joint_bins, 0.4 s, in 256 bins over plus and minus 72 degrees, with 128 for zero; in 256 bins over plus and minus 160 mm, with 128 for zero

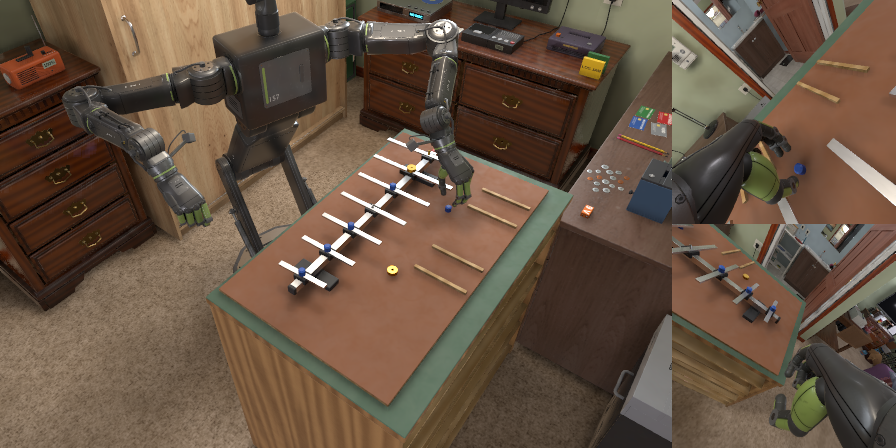R joints 88 107 -85 124 91 -56 3, 351 -420 1013, 0 0 -100, 97 26 0, 15, tips 18 26 107, 17 68 107, 6 43 74, -10 40 66, -21 39 60. L joints 98 46 -115 96 57 -52 70, 579 231 925, 0 0 -100, -100 -6 0, 36, tips 15 -21 124, 24 -73 126, 6 -73 126, -10 -40 66, -21 -39 59. Torso joints 432. Base. Camera 1346 -650 1926, -60 39 -70, 56 83 -3

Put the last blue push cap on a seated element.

128 128 128 128 128 128 128 40 128 128 128 128 128 128 128 128 128 128 128 128 128 128 128 126 128 128 127 126 129 129 77 128 124 128 128 133 128 128 133 128 128 128 128 128 128 128 128 128 128 128
